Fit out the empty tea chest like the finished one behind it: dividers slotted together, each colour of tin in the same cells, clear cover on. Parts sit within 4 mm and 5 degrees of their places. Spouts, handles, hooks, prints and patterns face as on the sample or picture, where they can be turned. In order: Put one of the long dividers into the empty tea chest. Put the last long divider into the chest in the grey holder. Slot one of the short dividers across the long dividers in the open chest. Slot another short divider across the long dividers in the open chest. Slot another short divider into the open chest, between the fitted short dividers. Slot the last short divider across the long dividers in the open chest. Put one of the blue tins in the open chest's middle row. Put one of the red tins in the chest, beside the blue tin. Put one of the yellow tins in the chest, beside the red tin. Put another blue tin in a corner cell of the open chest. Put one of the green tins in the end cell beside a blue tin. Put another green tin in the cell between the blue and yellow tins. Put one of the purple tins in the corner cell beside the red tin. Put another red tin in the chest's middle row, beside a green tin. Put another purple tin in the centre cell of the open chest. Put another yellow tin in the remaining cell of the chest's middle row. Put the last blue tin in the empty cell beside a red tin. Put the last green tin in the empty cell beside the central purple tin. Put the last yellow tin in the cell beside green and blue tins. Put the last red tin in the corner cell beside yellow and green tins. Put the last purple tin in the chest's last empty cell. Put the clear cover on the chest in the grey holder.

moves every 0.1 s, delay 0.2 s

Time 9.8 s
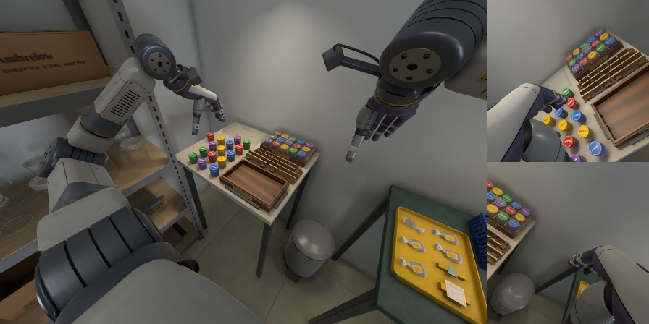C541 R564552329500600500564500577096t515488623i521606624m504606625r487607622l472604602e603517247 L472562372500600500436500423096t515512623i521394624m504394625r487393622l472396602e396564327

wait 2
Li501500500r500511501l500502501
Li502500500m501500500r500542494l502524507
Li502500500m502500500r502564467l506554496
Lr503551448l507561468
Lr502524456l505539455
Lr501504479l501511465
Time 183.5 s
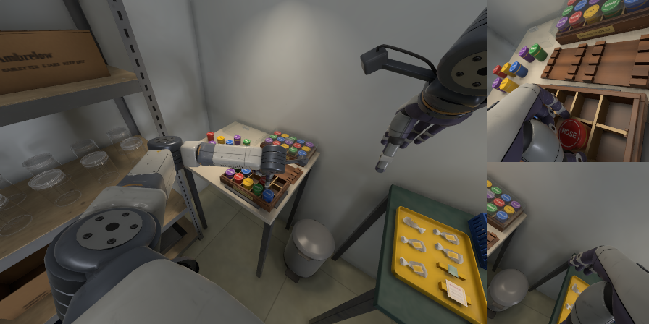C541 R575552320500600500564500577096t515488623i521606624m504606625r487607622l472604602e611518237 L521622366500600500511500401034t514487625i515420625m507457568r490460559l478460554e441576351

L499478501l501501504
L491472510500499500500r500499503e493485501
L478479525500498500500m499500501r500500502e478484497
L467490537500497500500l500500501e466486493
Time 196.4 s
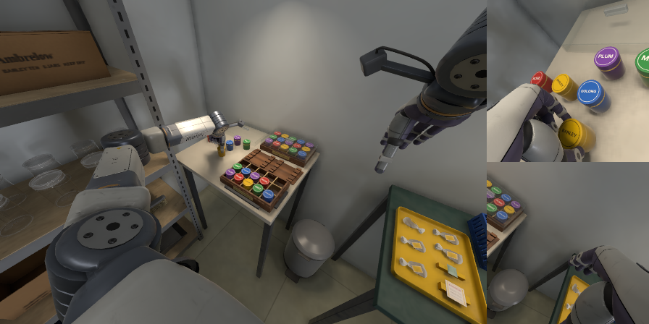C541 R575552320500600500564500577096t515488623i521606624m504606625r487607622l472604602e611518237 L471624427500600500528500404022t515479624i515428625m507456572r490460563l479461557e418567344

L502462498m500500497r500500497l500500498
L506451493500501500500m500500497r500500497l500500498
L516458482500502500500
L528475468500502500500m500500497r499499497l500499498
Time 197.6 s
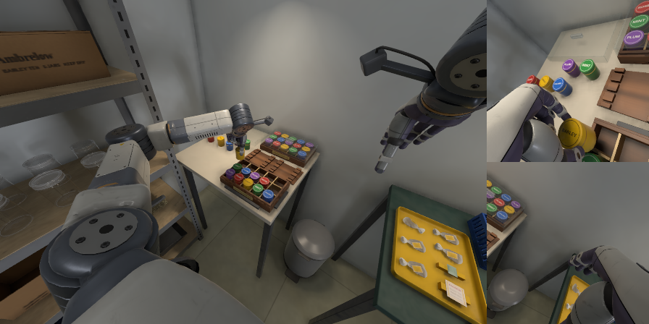C541 R575552320500600500564500577096t515488623i521606624m504606625r487607622l472604602e611518237 L500606393500600501520501402022t515479624i515428625m507456563r490458556l478458551e424566347

L540501454499503500500e533505511
L540501454500503500500e537505511
L540501454499504500500e541508509
L540500456499503500500e544499509
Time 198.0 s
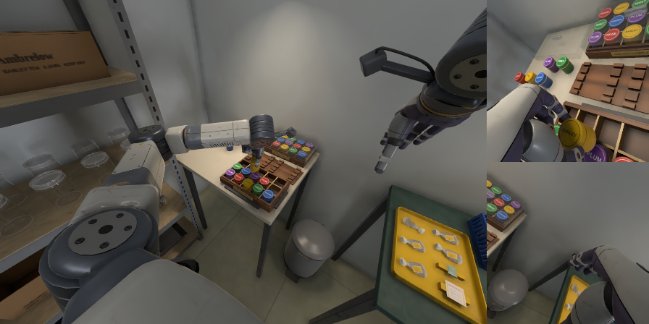C541 R575552320500600500564500577096t515488623i521606624m504606625r487607622l472604602e611518237 L516606375500600500516500401023t515479624i515428625m507455562r490457556l478458551e437568351

L535503461499503500500e539490508
L525508471e528487506
L514509483500501500500e516491503
L506505493
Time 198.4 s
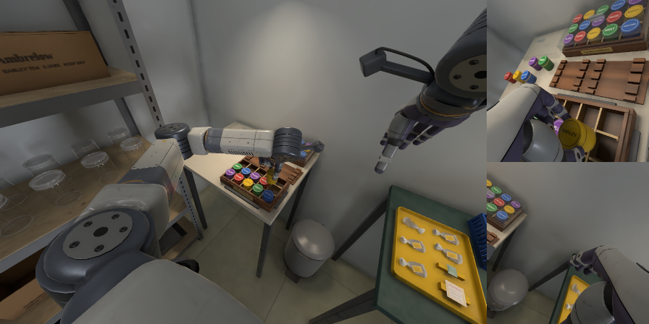C541 R575552320500600500564500577096t515488623i521606624m504606625r487607622l472604602e611518238 L529607359500600500512500401023t515479624i515428625m507455562r490457556l478458551e451566355

hold
hold
hold
L500509501500500501500e502498500
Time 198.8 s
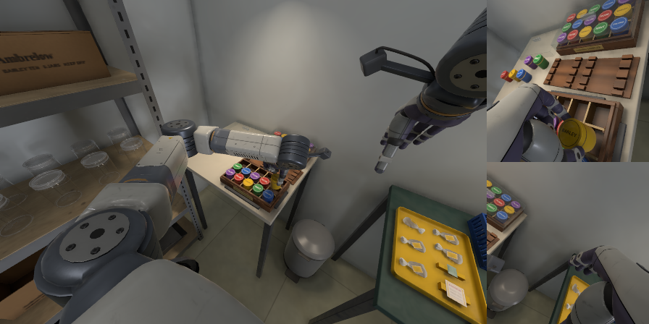C541 R575552320500600500564500577096t515488623i521606624m504606625r487607622l472604602e612518237 L531609357500600500512500401023t515479624i515428625m507455562r490457556l478458551e454565355

L500518501500499502500e503495501
L500523501
L500521501
L500522500
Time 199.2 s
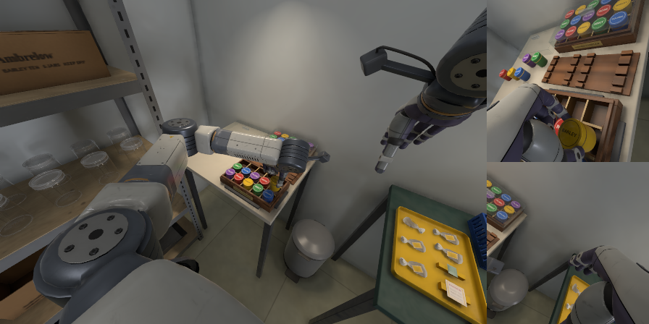C541 R575552320500600500564500577096t515488623i521606624m504606625r487607622l472604602e611518237 L531614358499600500513500401023t515479624i515428625m507455562r490457556l478458551e455564355

L500521500
L500514500t502488498
hold
hold
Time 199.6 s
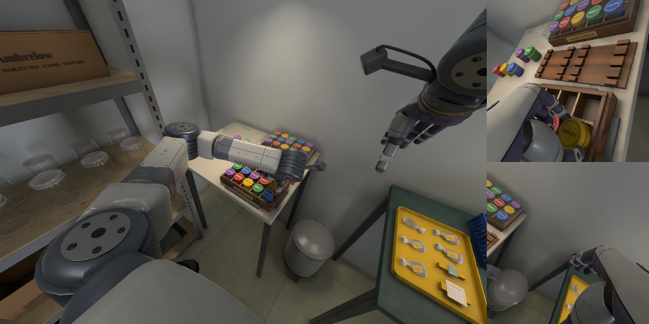C541 R575552320500600500564500577096t515488623i521606624m504606625r487607622l472604602e611518237 L531622358498600500513500401023t515479624i515428625m507455562r490457556l478458551e455568354

hold
Lt500494499i500506499
Lt499500500i500501500
Lt500502500i500498500
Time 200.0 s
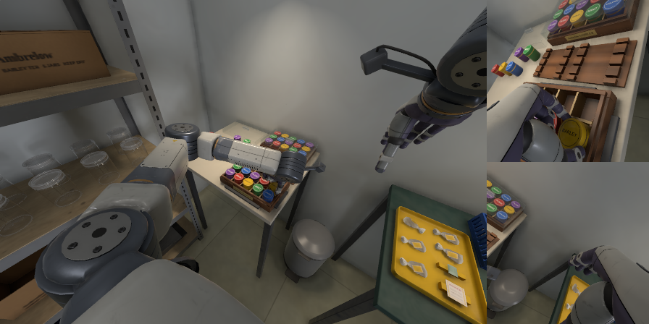C541 R575552320500600500564500577096t515488623i521606624m504606625r487607622l472604602e611518237 L531622358499600500513500401023t516479624i515428625m507455562r490457556l478458551e455568354

Lt500504500i500496500
Lt500507500i500493500m500501503r500501502l500501501
Lt500505500m500501506r500504504l501503503
Lr500501505l501502505
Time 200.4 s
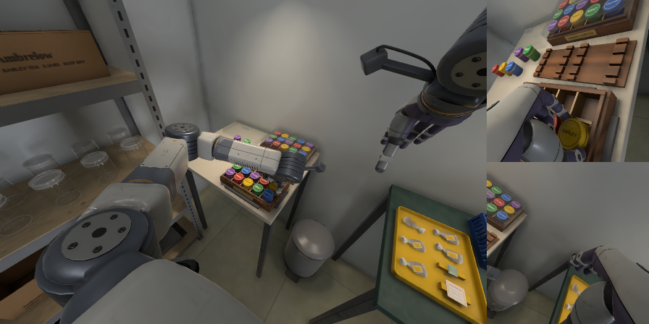C541 R575552320500600500564500577096t515488623i521606624m504606625r487607622l472604602e611518237 L531622358499600500513500401029t515484625i515424626m507455563r490457556l478459551e455568354

Li500499500m500500506r500501503
L499492500m499500506r500500506l500500502
L499479501m499501505l500500502
L493473511501499500500r500501504
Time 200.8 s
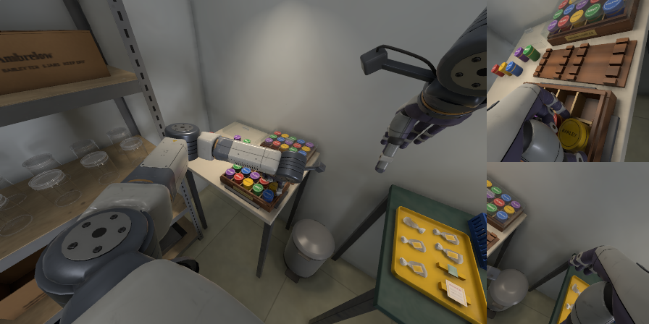C541 R575552320500600500564500577096t515488623i521606624m504606625r487607622l472604602e611518237 L531621358499600500513500401034t515486624i515420626m507456571r490459562l479461556e454568354

L483480528501497500500l500500502e480486499
L474490543500496500500r500500501e469489497
L469496550499496500500l500500502e465492495
L468500550500496500500e466496494
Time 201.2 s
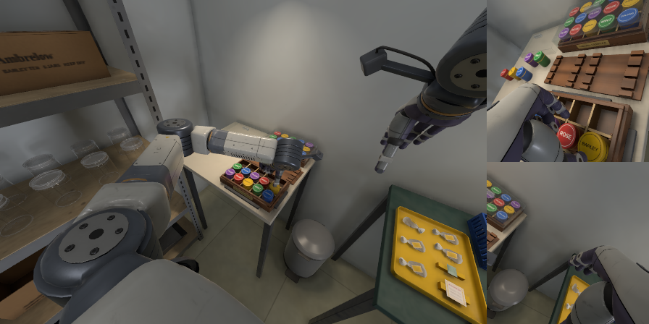C541 R575553320500600500564500577096t515488623i521606624m504606625r487607622l472604602e611519238 L525614367499600501516501401033t515487624i515420626m506457574r490460566l478461558e447564354

L469500550500496499500l501500501e471495494
L469500550500496499500m500500501e475496494
L469500551500496500500e481497495
L468499552501495500500e484497495
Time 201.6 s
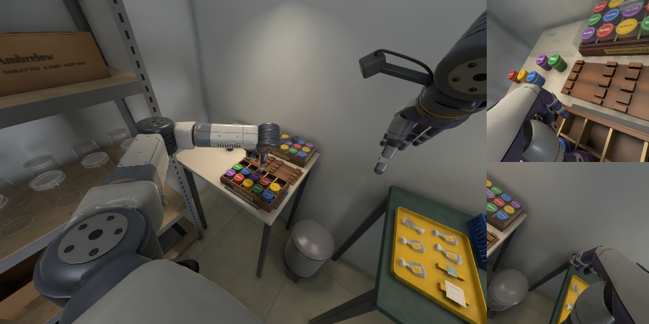C541 R575552320500600500564500577096t515488623i521606624m504606625r487607622l472604602e611518237 L513613387499600499521499402033t515487624i515420626m506457574r490460566l479461559e436561352

L468500551501495500500
L469500550501496499500
L469501550501496500500
L469500550501496500500
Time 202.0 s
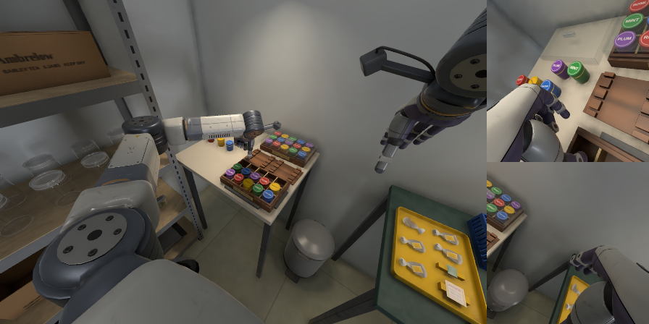C541 R575553320500600500564500577096t515488623i521606624m504606625r487607622l472604602e612519237 L501613407499600499527500404033t515487624i515420626m506457575r490460566l479461559e431561350

L470500550500496500500
L470500550500496499500e509498504
L471500549501496499500e511498504
L475504541501496500500e513500504
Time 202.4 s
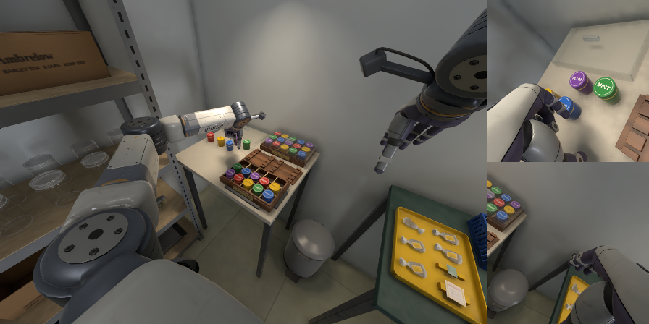C541 R575553320500600500564500577096t515488623i521606624m504606625r487607622l472604602e612519237 L489614427500600499532499405033t515487624i515420626m506457575r490460566l479461559e432561351

L484513527
L493515514501499500500
L498510505
hold
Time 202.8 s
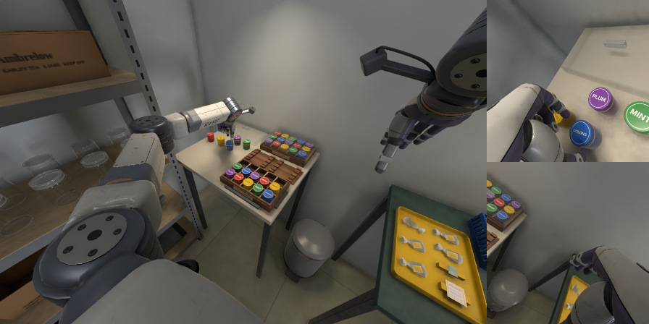C541 R575552320500600500564500577096t515488623i521606624m504606625r487607622l472604602e611518237 L481617439500600499536499407033t515487624i515420626m506457575r490460566l479461559e436562352

hold
L500500500
hold
L500504500
L500510500
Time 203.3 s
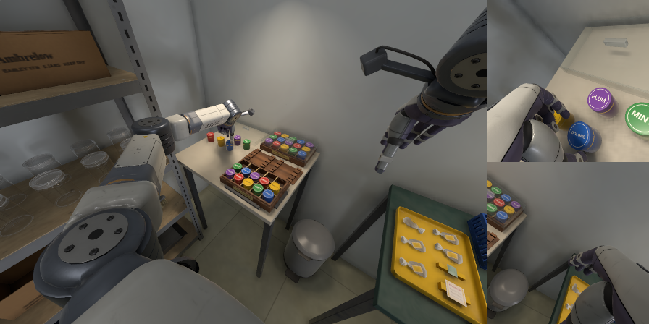C541 R575552320500600500564500577096t515488623i521606624m504606625r487607622l472604602e611518237 L481617440500600500536500407033t515487624i515420626m506457575r490460566l479461559e436562352

L500515500
L500516500
L500512500
L500506500
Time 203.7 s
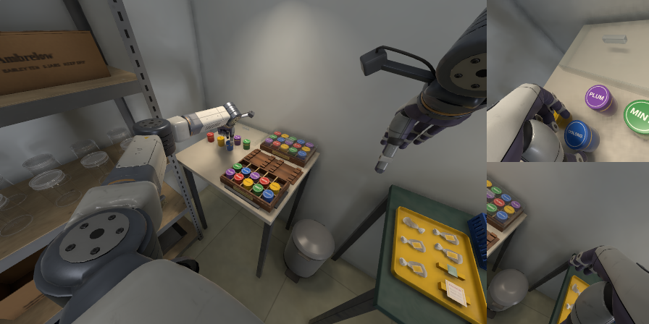C541 R575552320500600500564500577096t515488623i521606624m504606625r487607622l472604602e611518237 L481622440500600500536500407033t515487624i515420626m506457575r490460566l479461559e437564352

hold
hold
Lt500495500i500505500
hold
Li500505500
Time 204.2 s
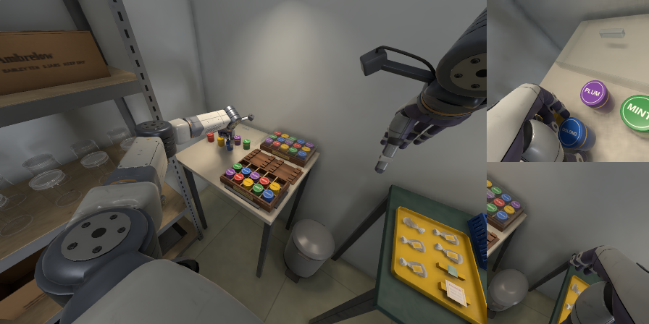C541 R575552320500600500564500577096t515488623i521606624m504606625r487607622l472604602e611518237 L481624440500600500536500407033t515487624i515420626m506457575r490460566l479461559e437565352

Lt500496500i500506500
Lt500496500i500506500
Lt500496500i500506500
Lt499498499i500503499
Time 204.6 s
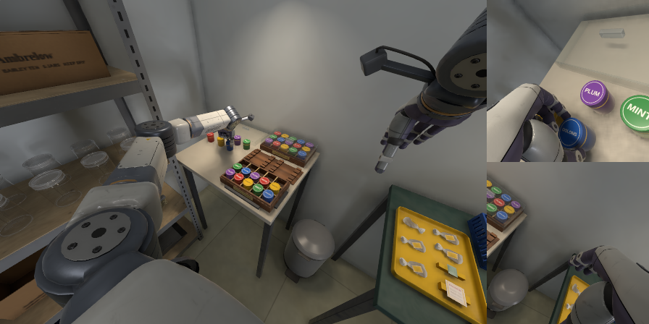C541 R575552320500600500564500577096t515488623i521606624m504606625r487607622l472604602e611518237 L481624440500600500536500407025t515481625i515426626m506457574r490460566l479461559e437565352

Lt500494499i501507499m500500498r500500499l500500499
Lt500489498i501511497m501500497r500500497l500500497
Lt501488498i501512497
L500497500t501487498i501512498m500500497r500500497l501500497
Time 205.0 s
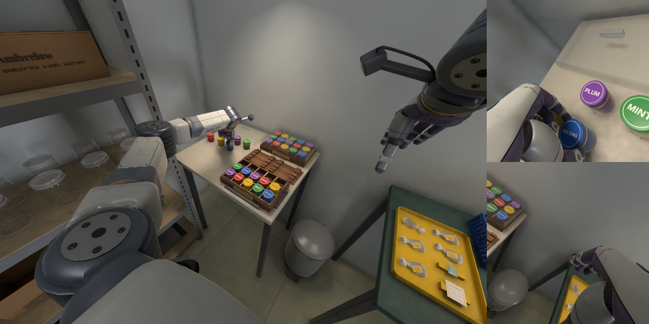C541 R575552320500600500564500577096t515488623i521606624m504606625r487607622l472604602e611518237 L481624440500600500536500407023t515481624i515428626m506457573r490460565l479461559e437565352

L500485500m500500497r500500497l501499498
L501469499m500500497l501499498
L504456494500501500500m500500497r500500497l500500498
L510453487500502500500
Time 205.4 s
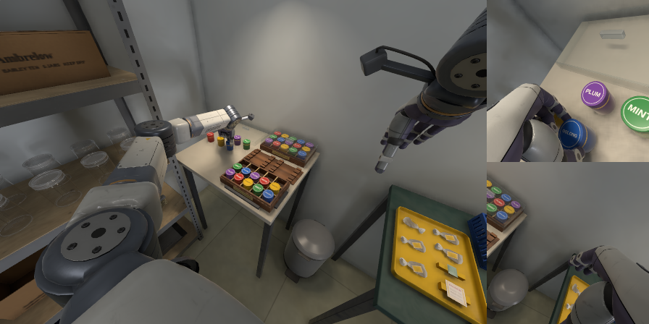C541 R575552320500600500564500577096t515488623i521606624m504606625r487607622l472604602e611518237 L481620439500600500536500407022t515480624i515429626m506457570r491460562l479460555e436563352

L521466472500503500500m500500497r500500497l500500498e492486499
L531485459499504500500e492492498
L535499452499505500500m500500497r499499498l500499498e493497498
L537502450499506500500e497501499
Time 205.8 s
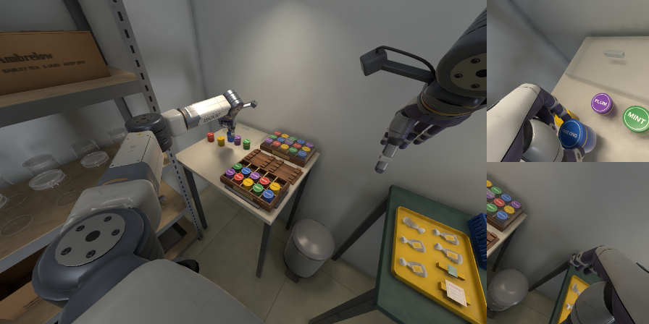C541 R575552320500600500564500577096t515488623i521606624m504606625r487607622l472604602e612518237 L485606434500600501534500406022t515480624i515429626m506457567r491460559l479460553e434559351

L537502450500506500500e500502500
L538502450500506500500m500499499r500499499l500499499e506502502
L537502450499506500500e509502503
L538502450499506500500e513501504
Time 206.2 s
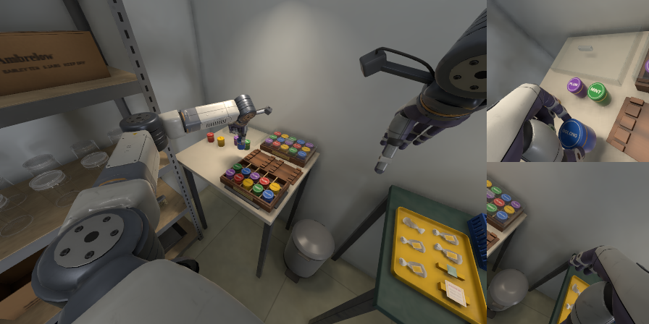C541 R575553320500600500564500577096t515488623i521606624m504606625r487607622l472604602e612519237 L501606413500600501526501403022t515480624i515429626m506457564r490459557l479459551e432559351

L538502450499505500500m500499499r500498499e517501505
L537501450499505500500e522500506
L536501451499506500500
L535501453500506500500
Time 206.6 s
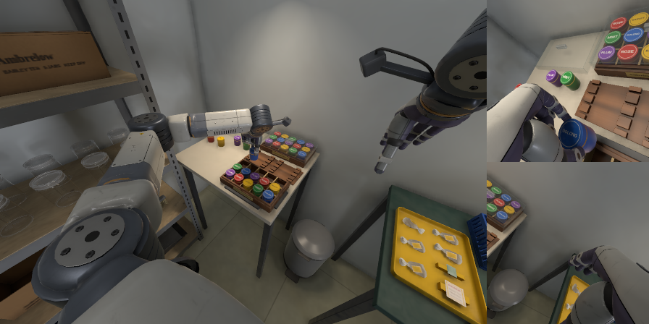C541 R575553320500600500564500577096t515488623i521606624m504606625r487607622l472604602e612519237 L515607393500600500519500402023t515480624i515429626m506455563r490458556l478459551e439559353

L528505463500504500500
L520510474499503500500
L509508488
L503504496
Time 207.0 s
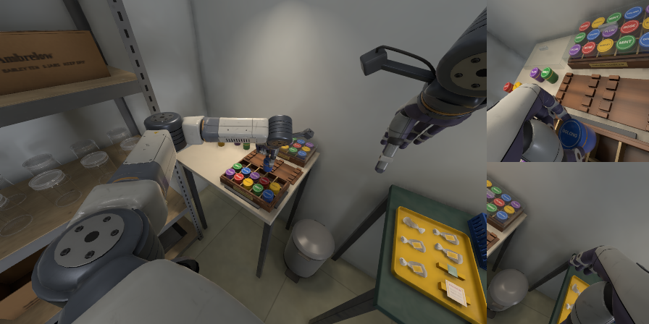C541 R575552320500600500564500577096t515488623i521606624m504606625r487607622l472604602e611518238 L527607376500600501512501401023t515480624i515429626m506455562r490457556l478459551e448561355

hold
hold
hold
L500508501
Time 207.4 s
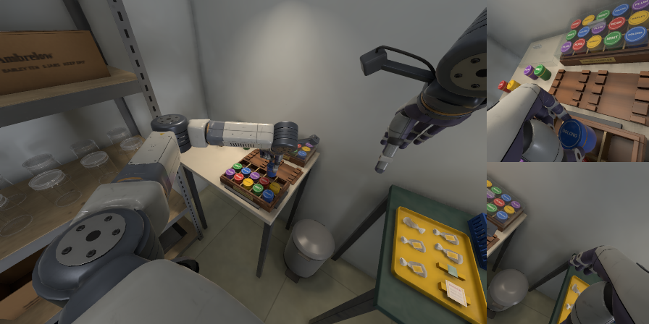C541 R575552320500600500564500577096t515488623i521606624m504606625r487607622l472604602e612518237 L529609374500600500511500401023t515480624i515429626m506455562r490457556l478459551e448561355

L499517502501499501500
L499522502e502505500
L500520501
L500521500
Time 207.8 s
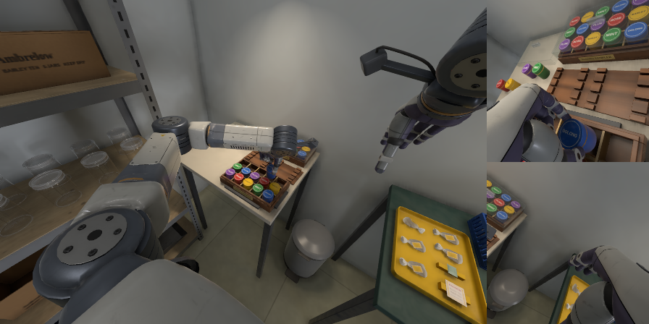C541 R575552320500600500564500577096t515488623i521606624m504606625r487607622l472604602e612518237 L529614375499600500512500401023t515480624i515429626m506455562r490457556l478459551e449563354

L500522500
L499516500
hold
hold
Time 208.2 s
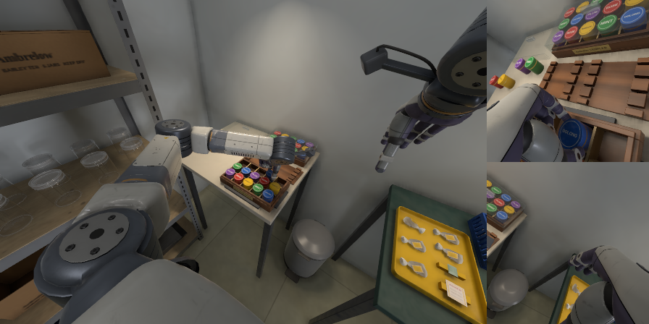C541 R575552320500600500564500577096t515488623i521606624m504606625r487607622l472604602e611518237 L529622375499600500512500401023t515480624i515429626m506455562r490457556l478459551e449566354

Lt501491498i501509498
Lt500497500i500503500
Lt500501500i500499500
Lt500503500i500497500
Lt500505500i500495500
Lt500508500i500491500m500501505r500502504l500501503
Lt500504500i500494500m500502507
Lt500501500m500501508r500502507l501502506
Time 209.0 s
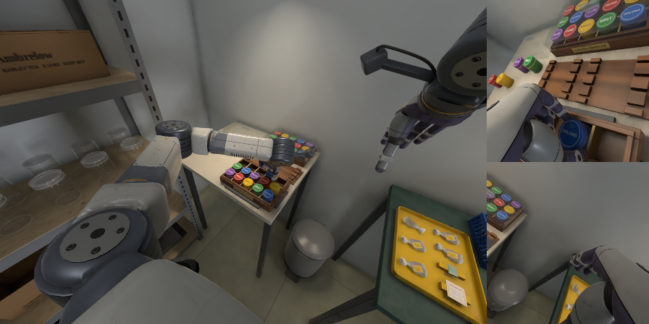C541 R575552320500600500564500577096t515488623i521606624m504606625r487607622l472604602e611518237 L529622375499600500512500401029t515484624i515424626m506455563r490457556l478459551e449566354

L500498500m500500506r500500504l500501503
L500486501i500501500m500500505r500500504
L499474505l500500502
L493474521r500500502
